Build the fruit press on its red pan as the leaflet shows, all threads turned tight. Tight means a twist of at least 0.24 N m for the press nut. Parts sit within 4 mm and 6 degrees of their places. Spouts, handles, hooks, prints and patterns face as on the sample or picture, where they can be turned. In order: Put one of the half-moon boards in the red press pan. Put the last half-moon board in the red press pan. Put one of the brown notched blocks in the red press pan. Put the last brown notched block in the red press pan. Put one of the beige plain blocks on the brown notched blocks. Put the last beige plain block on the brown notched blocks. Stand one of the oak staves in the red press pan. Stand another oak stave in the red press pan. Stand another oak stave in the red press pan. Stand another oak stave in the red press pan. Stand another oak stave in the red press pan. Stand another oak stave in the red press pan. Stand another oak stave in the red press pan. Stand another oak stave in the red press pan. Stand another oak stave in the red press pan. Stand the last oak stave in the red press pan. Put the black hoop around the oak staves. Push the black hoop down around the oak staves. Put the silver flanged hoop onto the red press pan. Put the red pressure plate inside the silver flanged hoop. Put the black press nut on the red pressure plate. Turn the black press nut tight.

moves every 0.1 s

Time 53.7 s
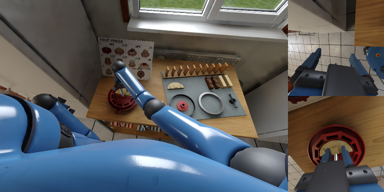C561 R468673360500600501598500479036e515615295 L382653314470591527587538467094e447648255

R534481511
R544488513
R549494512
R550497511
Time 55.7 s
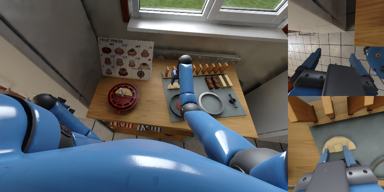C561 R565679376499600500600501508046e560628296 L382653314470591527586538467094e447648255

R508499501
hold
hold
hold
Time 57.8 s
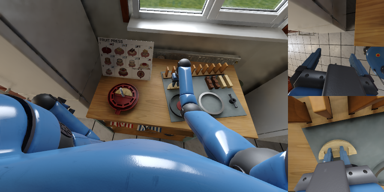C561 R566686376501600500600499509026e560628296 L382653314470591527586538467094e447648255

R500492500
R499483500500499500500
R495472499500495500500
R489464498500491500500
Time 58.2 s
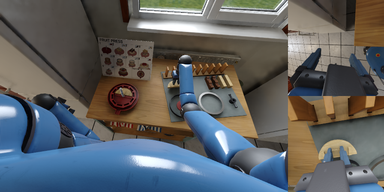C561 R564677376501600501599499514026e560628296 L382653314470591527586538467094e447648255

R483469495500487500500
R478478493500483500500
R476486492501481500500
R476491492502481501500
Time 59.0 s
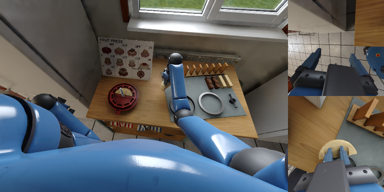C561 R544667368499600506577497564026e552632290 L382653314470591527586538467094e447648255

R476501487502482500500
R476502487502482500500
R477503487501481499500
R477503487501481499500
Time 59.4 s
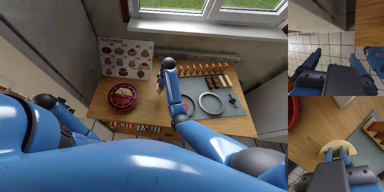C561 R533668363498600508555495583026e549635284 L382653314470591527586538467094e447648255

R477503486501482500500
R477503485500482500500
R477503485500481499500
R478503485501481499500
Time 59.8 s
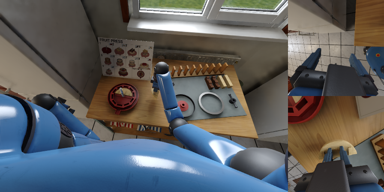C561 R523670356497600508529494595026e546638280 L382653314470591527586538467094e447648255

R478503485501482499500
R478503485500482499500
R478503485500481499500
R478503484500481499500
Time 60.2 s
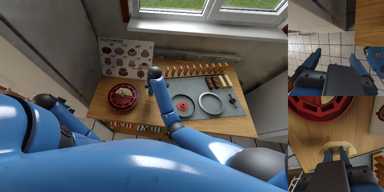C561 R513671349497600507501493600026e543639275 L382653314470591527586538467094e447648255

R477503484500482499500
R478502484500482500500
R478502484501481500500
R478502485501481499500
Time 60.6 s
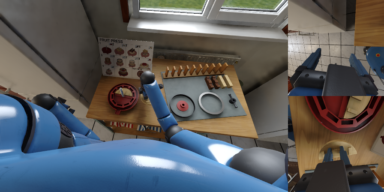C561 R503673342496600507472492596026e540641272 L382653314470591527586538467094e447648255

R478501485500482499500
R477501485500482499500
R477501485500481499500
R477500485500481499500
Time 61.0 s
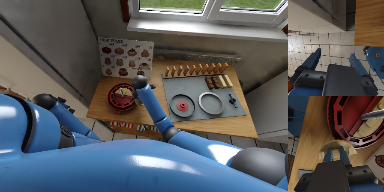C561 R493673336496600506446493584026e537641269 L382653314470591527586538467094e447648255

R476499486501481499500
R476498488501482499500
R476497489500482499500
R475496491500481499500
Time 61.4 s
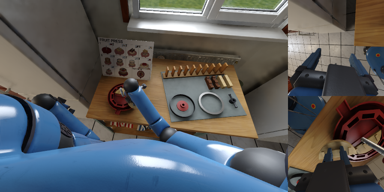C561 R482673331496600506424493565026e533640269 L382653314470591527586538467094e447648255

R474495494501481498500
R474494497501482498500
R474492501500482498500
R475492506499482498500
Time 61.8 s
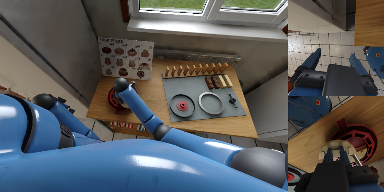C561 R470670330498600505409496540026e525636272 L382653314470591527586538467094e447648255

R476493512497483496500
R478495517496486495500
R482500519496490496500
R487507517497494497500
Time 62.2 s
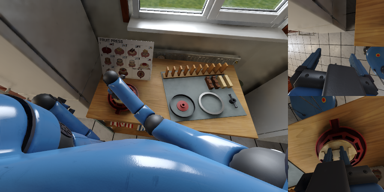C561 R461669338504600499403504522026e515626281 L382653314470591527586538467094e447648255

R493512511
R498512504
R501508500
R501502499
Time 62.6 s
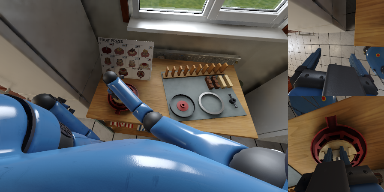C561 R460674340505600499402505521026e513623283 L382653314470591527586538467094e447648255

hold
hold
hold
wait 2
R500499500499500500500
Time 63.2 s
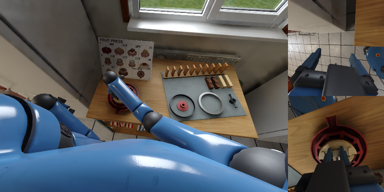C561 R460674339505600499402505521026e513623283 L382653314470591527586538467094e447648255

R500499500498499499500
hold
R500500501499500499500
R501502504
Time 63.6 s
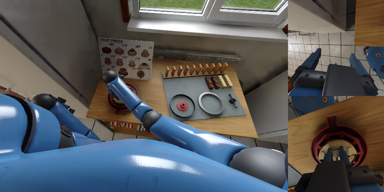C561 R460674340506600497402507521026e512622284 L382653314470591527586538467094e447648255

R502504506
R501505504
R500505502
R499504500
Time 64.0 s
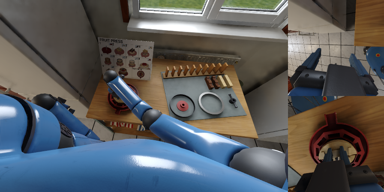C561 R461676341506600496402507521026e512621286 L382653314470591527586538467094e447648255

R498502500
R499502500500500502500
R501504499500500503500
R501505499501500503500
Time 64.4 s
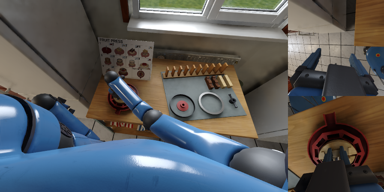C561 R460678341504600496402504521026e513622285 L382653314470591527586538467094e447648255

R501505499501500503500
R500506499
R500506500
R500504500
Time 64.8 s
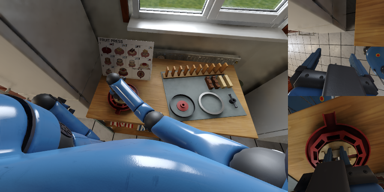C561 R460680341501600497402502521026e514624284 L382653314470591527586538467094e447648255

hold
hold
R500501500500500500510
hold
hold
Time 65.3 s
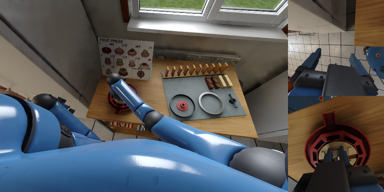C561 R460681341500600498402501521026e514624284 L382653314470591527586538467094e447648255

R501500500
hold
hold
R500498500
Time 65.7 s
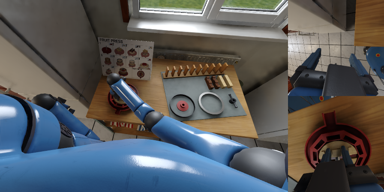C561 R461681341501600497402501521036e515624284 L382653314470591527586538467094e447648255

R500491500
R499481500500500501514
R498466501502503503500
R498454502505507505500
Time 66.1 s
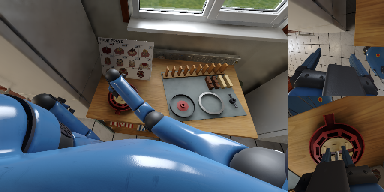C561 R460670342497600500403498524041e515624284 L382653314470591527586538467094e447648255

R500451504506511507500
R504456507505514507500
R515470511503516506500
R526485514502517505500
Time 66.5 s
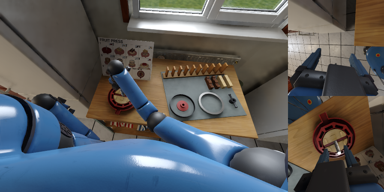C561 R464653346489599509411486544050e518626284 L382653314470591527587538467094e447648255

R534497515500517504500
R538503516499518504500
R540506514498519503500
R540508513498519502500
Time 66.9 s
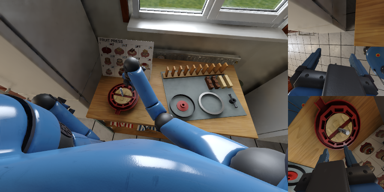C561 R481655352486598511428482567050e527630284 L382653314470591527586538467094e447648255

R539508512498518502500
R540509511498518502500
R540508511498519502500
R540509511498519502500
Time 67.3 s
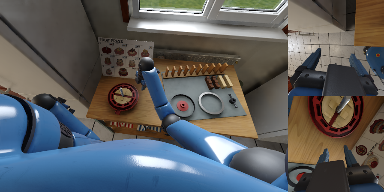C561 R499659357486598512451483585050e536634284 L382653314470591527586538467094e447648255

R540508511498518502500
R540508509497518502500
R540508509497519501500
R540508509497519501500
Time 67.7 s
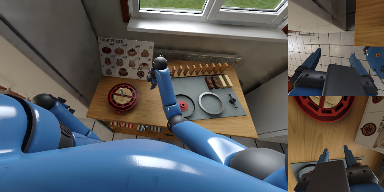C561 R517662361486598512478486596050e544635283 L382653314470591527586538467094e447648255

R541508508496518501500
R541507507496518501500
R540507507496518501500
R540507507496518501500
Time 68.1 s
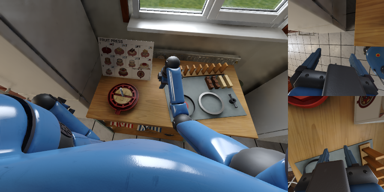C561 R535666365487599509506492599050e551636284 L382653314470591527586538467094e447648255

R540506507496519501500
R540506506497519501500
R540506506497518501500
R541505506497518501500
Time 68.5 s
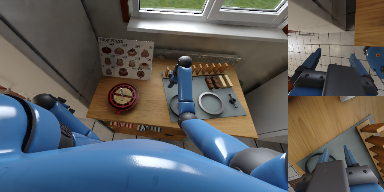C561 R553669367487599507534498594050e557635286 L382653314470591527586538467094e447648255

R541505506497519501500
R541506506498519501500
R541505505500519501500
R542504505501519501500
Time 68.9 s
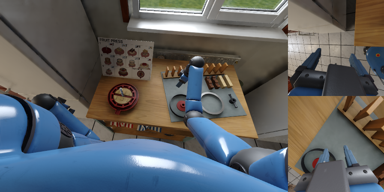C561 R571671370487599509560500580050e565633288 L382653314470591527586538467094e447648255

R542504504501519500500
R541504504501519500500
R542504504501518501500
R542504503501518501500
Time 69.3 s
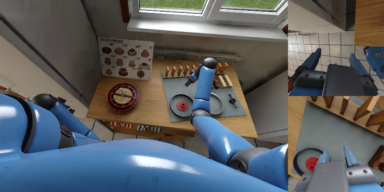C561 R590673371489598514580501559050e572632289 L382653314470591527586538467094e447648255

R542504502501519500500
R542503502501519500500
R543503502501519500500
R543503501501519500500
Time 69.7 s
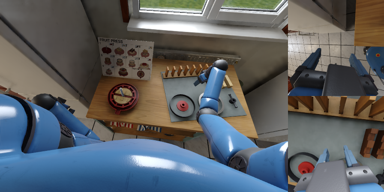C561 R609675372493598518594501533050e579629290 L382653314470591527586538467094e447648255

R546503501501518500500
R549504501501517499500
R549504502501513499500
R544504504501509500500
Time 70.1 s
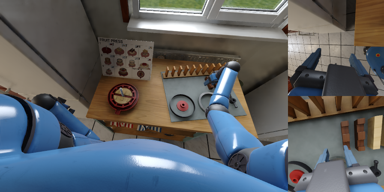C561 R630677373497598520599500511050e589623292 L382653314470591527586538467094e447648255

R532503505
R519502505
R508501503
hold
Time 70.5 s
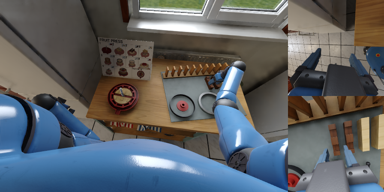C561 R638678375498598520600501509050e595616296 L382653314470591527586538467094e447648255

hold
hold
R500499500500501500500
hold
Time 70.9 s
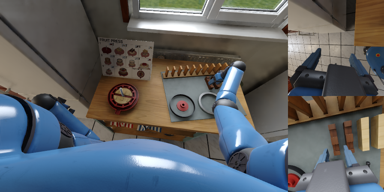C561 R638678375498598520600500508050e595617296 L382653314470591527586538467094e447648255

hold
R500505500
R499511500
R499515501
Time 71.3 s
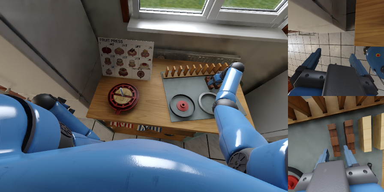C561 R638681375498598520600500508050e595617296 L382653314470591527586538467094e447648255

R500517501501500499500
R500514501
R500510500
R500504500
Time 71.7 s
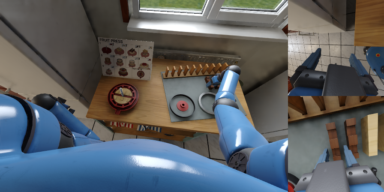C561 R638687375499598521600500508050e595616297 L382653314470591527586538467094e447648255

R500501500
hold
R500500500500500500460
R500500500500500500460
R500499500500500500460
hold
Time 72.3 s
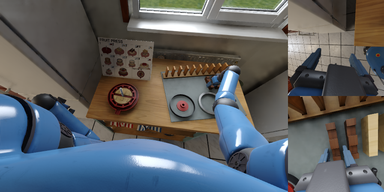C561 R638687375499598521600499508037e595616297 L382653314470591527586538467094e447648255

R500500499500500500460
R500500499500500500470
hold
R500500500
R500496500
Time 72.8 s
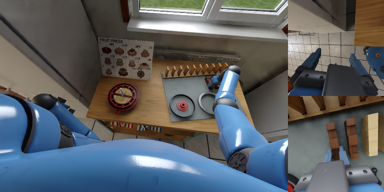C561 R638686375499598521600500508023e595616297 L382653314470591527586538467094e447648255

R500489500
R494480499
R483474497
R470475494500501501500
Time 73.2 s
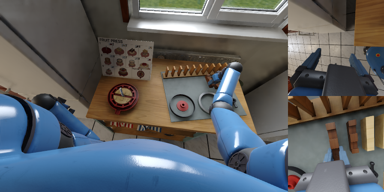C561 R632677374499598521600499508023e592620294 L382653314470591527586538467094e447648255

R458480491500502501500
R451485489499502502500
R449490489499502502500
R449493490500503502500
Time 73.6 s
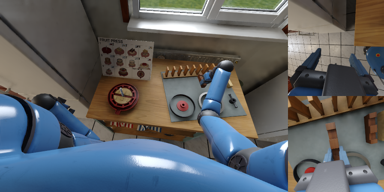C561 R611671370498598521600501504023e581630288 L382653314470591527586538467094e447648255

R449494490500503502500
R448495489500503502500
R448495489500503502500
R448495489500502502500
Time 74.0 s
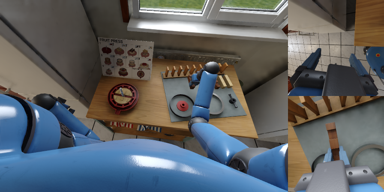C561 R589669365497598522600503500023e570637281 L382653314470591527586538467094e447648255

R448495490500502503500
R449496490500503503500
R449496489499503502500
R448495489500503502500
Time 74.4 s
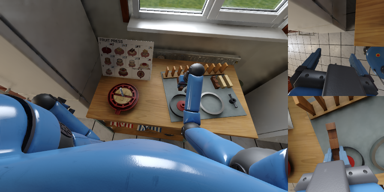C561 R566667360495598521600506495023e562640275 L382653314470591527586538467094e447648255

R449494490500503502500
R449495490500502502500
R449496490500502502500
R449496489500503502500
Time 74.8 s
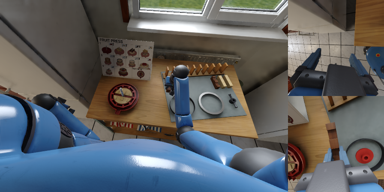C561 R543665356493597522599509491023e554642272 L382653314470591527586538467094e447648255

R449495489500503502500
R449496490500503503500
R448496490500502503500
R448497490500502502500
